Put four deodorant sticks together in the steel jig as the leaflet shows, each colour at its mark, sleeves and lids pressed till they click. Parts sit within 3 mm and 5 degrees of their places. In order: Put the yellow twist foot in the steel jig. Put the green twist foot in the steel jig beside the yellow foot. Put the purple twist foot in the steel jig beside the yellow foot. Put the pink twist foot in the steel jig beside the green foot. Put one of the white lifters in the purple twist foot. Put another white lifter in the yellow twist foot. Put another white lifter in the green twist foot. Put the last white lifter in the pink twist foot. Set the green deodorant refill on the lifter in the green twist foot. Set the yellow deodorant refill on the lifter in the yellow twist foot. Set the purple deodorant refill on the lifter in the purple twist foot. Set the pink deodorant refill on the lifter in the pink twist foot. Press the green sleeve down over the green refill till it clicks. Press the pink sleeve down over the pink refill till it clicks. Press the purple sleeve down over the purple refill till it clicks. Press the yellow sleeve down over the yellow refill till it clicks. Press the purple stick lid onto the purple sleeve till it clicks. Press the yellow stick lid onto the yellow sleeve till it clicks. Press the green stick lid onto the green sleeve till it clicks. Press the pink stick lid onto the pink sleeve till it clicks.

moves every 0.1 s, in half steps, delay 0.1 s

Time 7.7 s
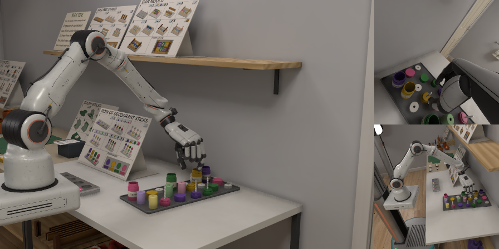C511 R504627704508599507587497450028t521532676i522601678m509562605r486557594l470555585e415506645

R500554496502500500500
R500558498
R498556498
R500544498
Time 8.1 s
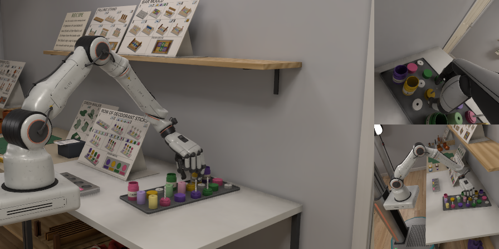C511 R504640704508599508586497450028t521532676i522601678m509562605r486557594l470555585e418510648

R500528498
R500514498
R498504498
hold
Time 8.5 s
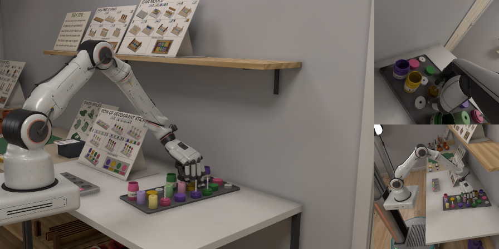C511 R504646704508599508586497450028t521532676i522601678m509562605r486557594l470555585e420514651

hold
R500498498
Rt500503500i499499500
Rt500505500i499496500
Ri500496500
Rt500504500i500496500
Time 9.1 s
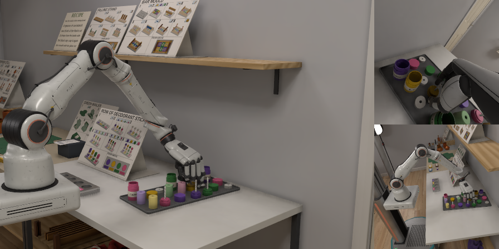C511 R504646704508599508586497450024t521535676i521600678m509562605r486557594l470555585e420514651

Rt500504500i500496500
Ri500496500
Rt500499500i500499500
Rt500503499i500496499m500500499r500500499l501500499
Rt501508498i501491498m500500496r500500496l501501496
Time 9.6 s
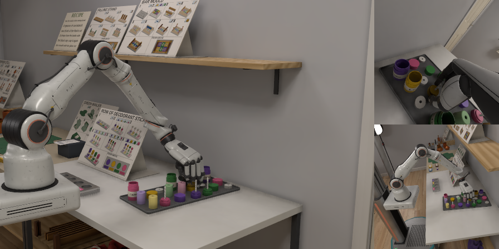C511 R504646704508599508586497450021t521537677i521597678m509562605r486557594l470555585e420514651

Rt501513497i501488497m500499495
R500494498m500500495r500500496l501501496
R500472498m500500495r500500496l501501496
R498446498m500500495r500500496
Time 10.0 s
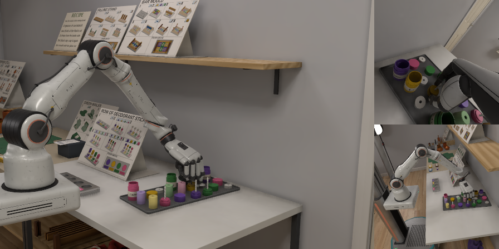C511 R504644704508599508586497450018t521539676i521595678m509562599r486557589l470557579e419513650

R486420501m500500496r500501496l500501497
R468410502m500500496r500501496l500501497
R438430505m500500496r500501496l500501497
R412460509m500500496r500501496l500501497
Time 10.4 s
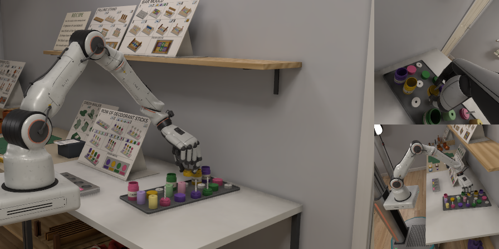C511 R499628705509599509586497450018t521539676i521595678m509562594r486558584l470558576e414506646

R396488512
R393502512m500502498r499502498l500501498
R393510512
R393512512
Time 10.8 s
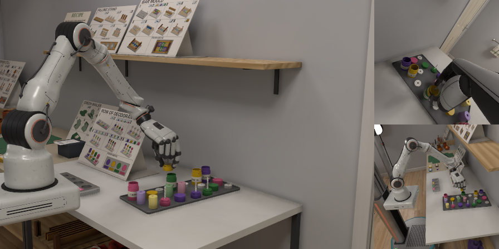C511 R477626708509599509586496450018t521539676i521595678m509563590r486559581l469559573e403499644

R391512512m500501499r500502498
R391510512
R390510510
R390512510
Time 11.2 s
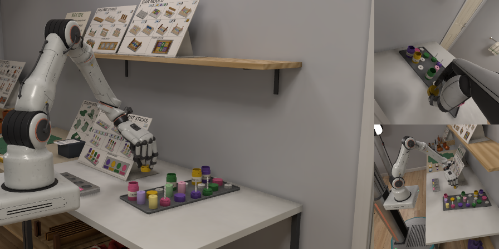C511 R453628711509599509586496450019t521539676i521595678m509564589r486561579l469559572e394497645

R393512512
R392512510
R392512510
R391512512
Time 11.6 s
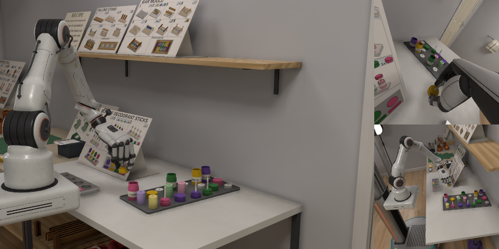C511 R430631714509599508586496450019t521539676i521595678m509564589r486561579l469559572e384497648

R391512512
R391512512
R393510512
R393510512
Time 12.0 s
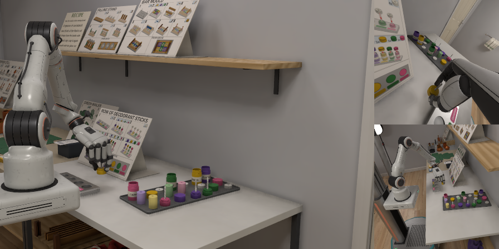C511 R406634717509599508586496450019t521539676i521595678m509564589r486561579l469559572e374499651

R393512512
R398514512
R410514509
R428516508
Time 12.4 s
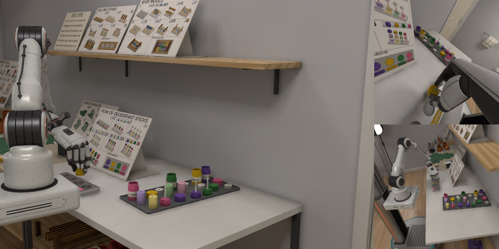C511 R383636721509599508586496450019t521539676i521595678m509564589r486561579l469559572e364503654

R456518504
R480518501
R494510498
hold
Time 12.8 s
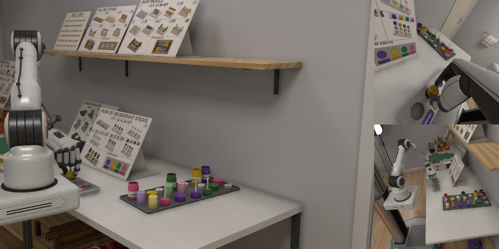C511 R374640722508599508586497450019t521539676i521595678m509564589r486561579l469559572e359506657

hold
hold
hold
hold
R500500504492500504500
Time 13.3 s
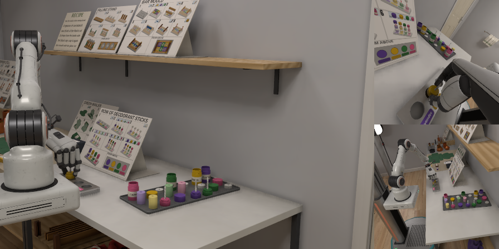C511 R374640722507599508586498450019t521539676i521595678m509564589r486561579l469559572e359506657

R502500508484500507500
R504502508480500509500
R504504506484500509500
R504506504492500506500
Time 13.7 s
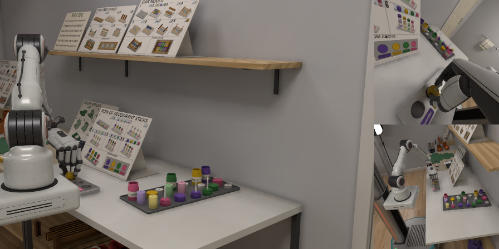C511 R374640723502600497587497450019t521539676i521595678m509564589r486561579l469559572e360509660

R502504502
R502502500
R502502500504500498500
R500502496510500493500
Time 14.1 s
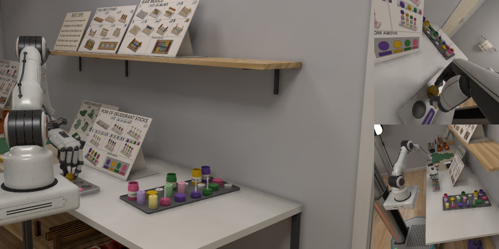C511 R375642723500600495587497450019t521539676i521595678m509564589r486561579l469559572e361511662

R496502492516500491500
R493502490518500491500
R495504490516500491500
R498502492510500493500
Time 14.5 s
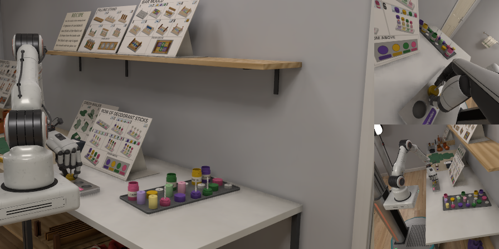C511 R374643723507600506586497450019t521539676i521595678m509564589r486561579l469559572e359509660

hold
hold
hold
hold
hold
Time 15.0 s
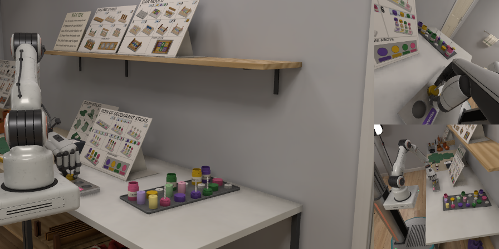C511 R374643722509599508586497450019t521539676i521595678m509564589r486561579l469559572e358508659

R502500500
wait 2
R502498498
hold
Rt501509498i502492498
R500500498t500503500i500497500
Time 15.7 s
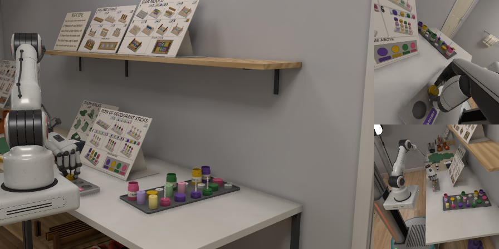C511 R374643722509599508586497450019t521539676i521595678m509564589r486561579l469559572e358509659

Rt500499500i500501500
Rt500499500
Rt500498500i500502500
Rt500498500i500502500
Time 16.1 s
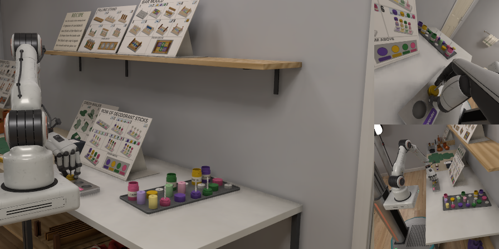C511 R374643722509599508586497450022t521537676i521597678m509564589r486561579l469559572e358509659

R502492498t500497500i500504500
R504470498t500496500i500502500m500499504r500499502l500499502
R508446498i500502500m500498509r500495505l501496504
R520426495t501497500m500497511r500497509l500499506
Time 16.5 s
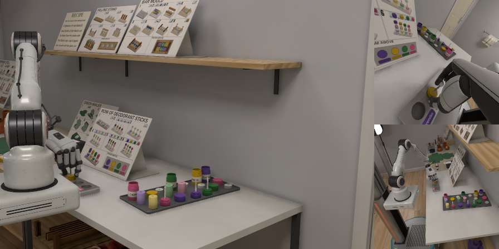C511 R375639722509599508586497450026t521534676i521600678m509563591r486560580l469559573e359507658

R537414490m499499510r500499505l501499504
R559420485m500500503r500500504l500501506
R577436482498502500500m500500503r500500503l501498506
R591454479498504500500m500500503
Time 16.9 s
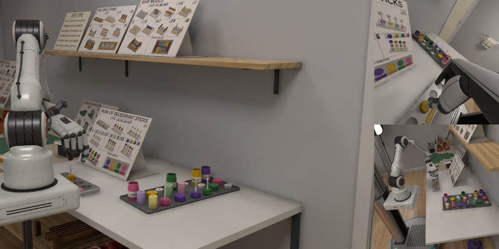C511 R385622720508599509586497450028t521532676i521601678m509561601r486557588l469557580e364498648

R597470479r500500503l501499503
R603486476500504498500m500501503r500500503
R603496476r500500503
R603500476m500501501r500500503
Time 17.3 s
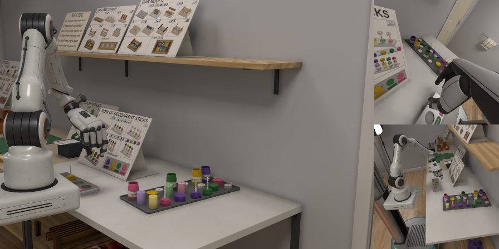C511 R406617715507599508585498448028t521532676i521601678m509561605r486557592l470555584e373492641

R603500476500504498500
R603502476
R605504476500504496500
R605504474
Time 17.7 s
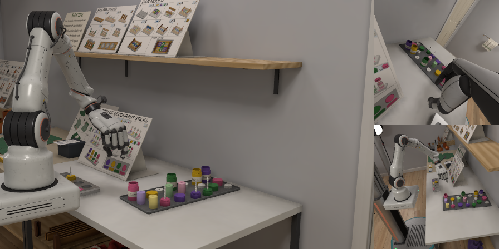C511 R429617710507599508584498446028t521532676i521601678m509562605r486557594l470556584e381491638

R605504474500504498500
R603502476
R603502476500504498500
R603502476
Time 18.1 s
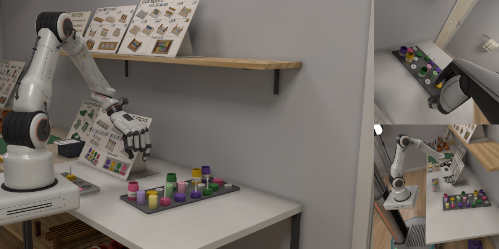C511 R452618705507599508583498444028t521532676i521601678m509562605r486557594l470556584e389491637

R605504476
R605504476500504498500
R605502476
R605502476500504496500
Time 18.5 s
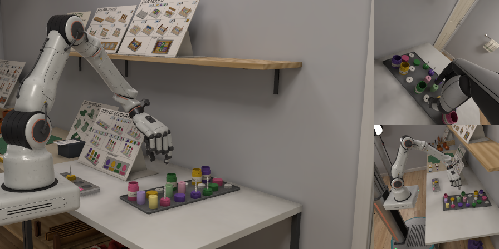C511 R475618700507600507582498442028t521532676i521601678m509562605r486557594l470556584e398494638

R603504474
R603504476502502498500
R603506476502502498500
R601512476500504496500
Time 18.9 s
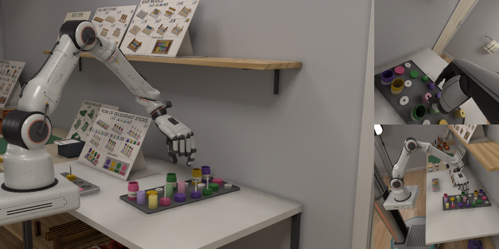C511 R497619695507599507581499441028t521532676i521601678m509562605r486557594l470556584e409498639

R597516479
R581522481
R561528485502502498500
R535526490
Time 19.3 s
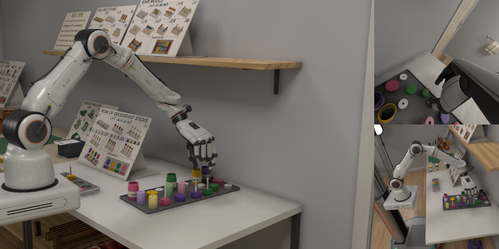C511 R518624690507599507580498440028t521532676i521601678m509562605r486557594l470556584e421507641

R518520495
R504510498
R500504500
hold
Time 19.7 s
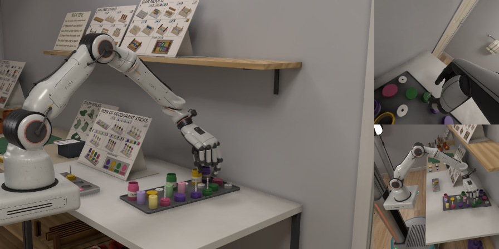C511 R521627690508599507579498439028t521532676i521601678m509562605r486557594l470556584e423508641

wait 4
R498498498
hold
hold
R500516496
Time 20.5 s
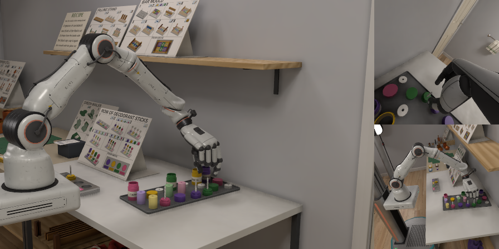C511 R520627690509599507579497439028t521532676i521601678m509562605r486557594l470556584e423508641

R500536496
R500554496
R500560498500500498500
R498556498
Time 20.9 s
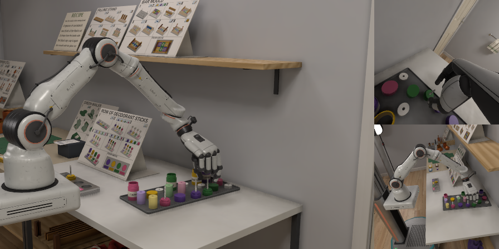C511 R521636690509599507579497439028t521532676i521601678m509562605r486557594l470556584e425512643

R498544498
R500526498
R500516498
hold
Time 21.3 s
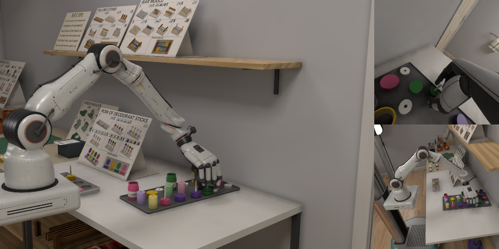C511 R521645690509599507579497439028t521532676i521601678m509562605r486557594l470556584e428517646

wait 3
Rt500502500i500498500
Rt500504500i500495500
Rt500504500
Rt500504500i500495500
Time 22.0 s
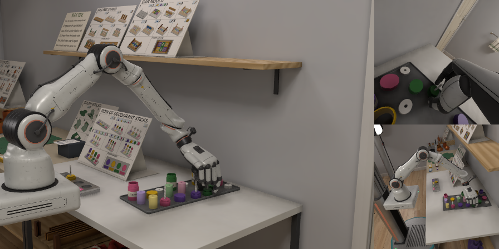C511 R521646690509599507579497439026t522534676i521600678m509562605r486557594l470556584e428517646

Rt500503500i500495500
Rt500503500i500495500
Rt500499500i500499500
Rt500504499i501495499m500500499r500500498l500500499
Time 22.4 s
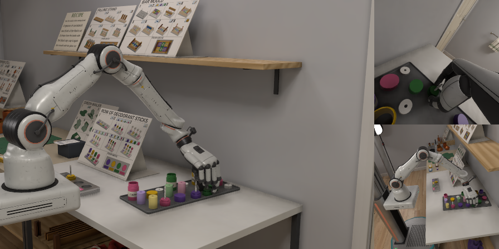C511 R521646690509599507579497439020t522537677i521595678m509562605r486557594l470556584e428517646

Rt500509498i501491497m500499495r500500496l501500496
Rt500512497i501489497
R498494498m500500495r500500496l501501496
R496472498t501513498i501489498m500500495r500500496l501501496
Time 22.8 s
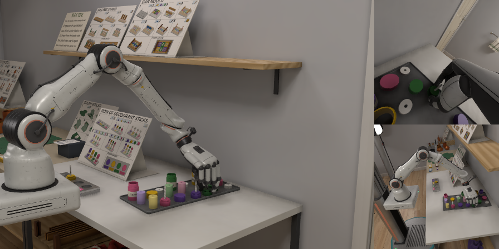C511 R521646690509599507579497439018t521537676i522593678m509561601r486557590l470556581e428517646

R488446499t501512498r499500496
R466428502m500500496r499501496l500501497
R442424507500498500500m500500496r500501496l500501497
R418436511498496500500
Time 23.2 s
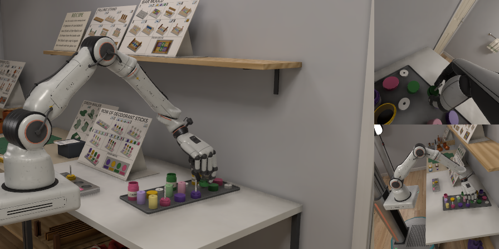C511 R515634690510599507580497439018t521538676i521594678m510561596r486557585l470557577e424511644

R403456513498494502500m500500496r500501496l500501497
R397478514498494502500
R393490514500494502500m500501497r499501497l500501498
R391500514500494502500
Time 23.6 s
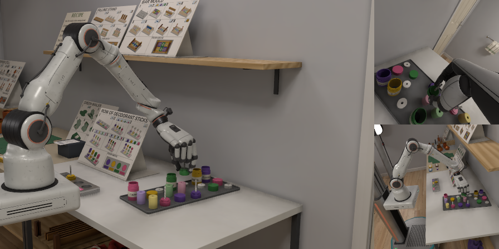C511 R491626694510599507582496443018t521538676i521594678m510562591r486558581l469559573e408498640

R389504512500494504500m500502498r499502499l500501499
R391508512498494504500
R389506514498494502500
R391506514500494502500r500502499
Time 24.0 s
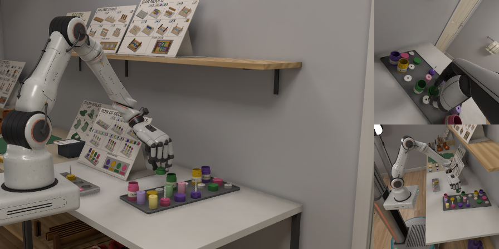C511 R470627697510599507584496447019t521538676i521594678m510563589r485560580l469560572e400495639

R391508512500492504500
R391508512500492504500
R389506514500494504500
R389506514500494504500
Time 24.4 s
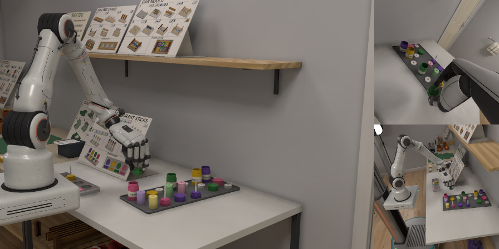C511 R446628701509599508587496451019t521538676i521594678m510564589r486561579l469560572e390492639

R391508514500492504500
R393508512500492504500
R393508514500494504500
R391508514500494502500
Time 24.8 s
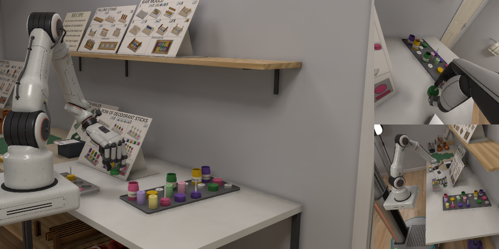C511 R423630705508599509589496455019t521538676i521594678m510564589r486561579l469560572e381492640

R391510514498492502500
R393514514498494504500
R397520514500494504500
R412528511
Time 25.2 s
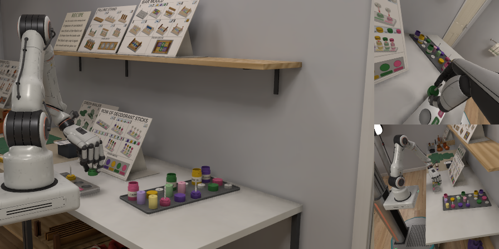C511 R399632708508599508591496459019t521538676i521594678m510564589r486561579l469560572e371494643

R430530508500496504500
R458528504
R480522503
R496514500
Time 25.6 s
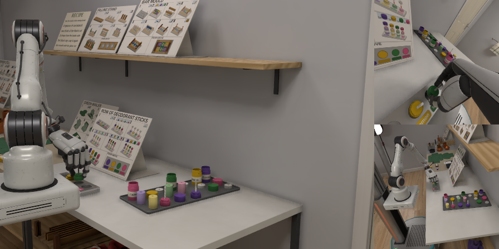C511 R386639710508599508592496461019t521538676i521594678m510564589r486561579l469560572e364497648

hold
hold
R500498498
hold
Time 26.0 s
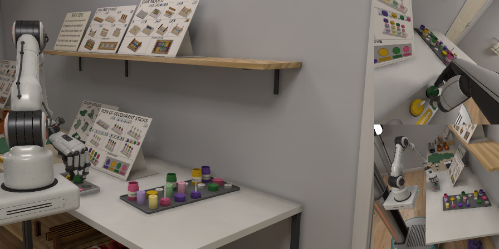C511 R386640710507599508592497461019t521538676i521594678m510564589r486561579l469560572e364498649

hold
R502500502492500502500
R502500504484500505500
R504504506482500507500
R504506504482500507500
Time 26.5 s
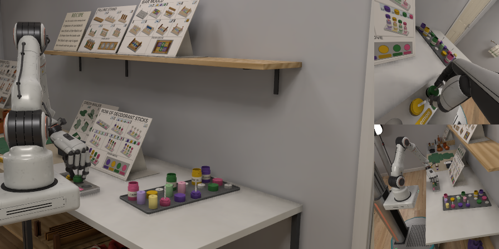C511 R386640710504600501592496462019t521538676i521594678m510564589r486561579l469560572e364499650

R502506502
R502504502
R502502502502500500500
R502502502504500500500
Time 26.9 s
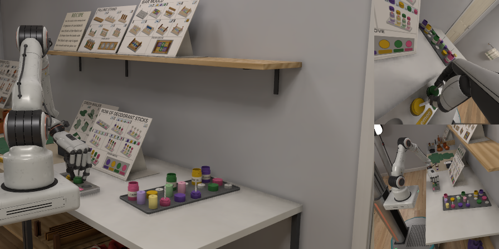C511 R386641711502600495592496462019t521538676i521594678m510564589r486561579l469560572e365502654

R500502496510500495500
R497502490516500493500
R497502488520500493500
R495504490518500493500
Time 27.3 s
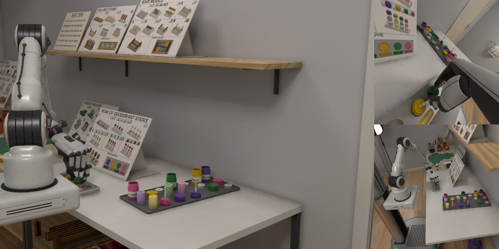C511 R386642711505600503592497461019t521538676i521594678m510564589r486561579l469560572e364501652

R498504492510500495500
hold
hold
hold
hold
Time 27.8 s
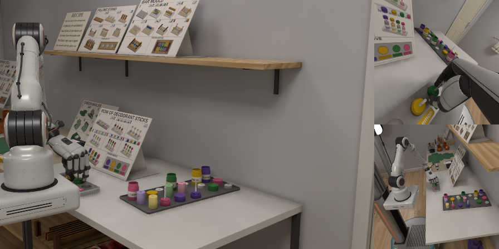C511 R386643710508599509592496461019t521538676i521594678m510564589r486561579l469560572e363500651

hold
R502498498
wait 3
R502500500t500506499i501494499
R502502500t501500500i500499500
Rt500499500i500501500
R500498498t500498500i500502500
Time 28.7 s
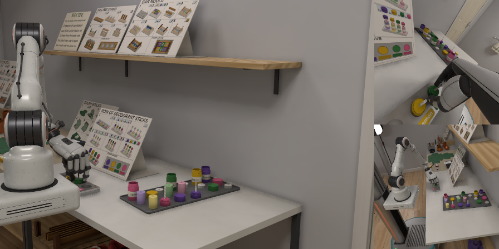C511 R386643710508599509592496461020t521538677i521595678m510564589r486561579l469560572e363500651

R500496498t500498500i500502500
R500492498t500497500i500503500
R502472498t500496500i500505500m500499506r500498505l501497503
R508448500500498500500m499499508l500498504
